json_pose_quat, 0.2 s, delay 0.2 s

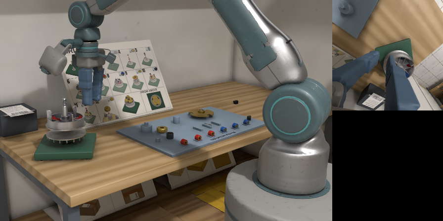R 609 174 145, 0 3 -100, -35 94 2, 22. Base. Camera -404 795 460, 71 -65 -28, -68 -74 1
{"arm": {"position": [0.609, 0.174, 0.145], "rotation": [0.003, -0.177, 0.984, 0.013], "gripper": 0.022}, "base": [0.000, 0.000, 0.000]}

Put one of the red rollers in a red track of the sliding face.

{"arm": {"position": [0.532, 0.099, 0.119], "rotation": [0.003, -0.103, 0.994, 0.029], "gripper": 0.025}}
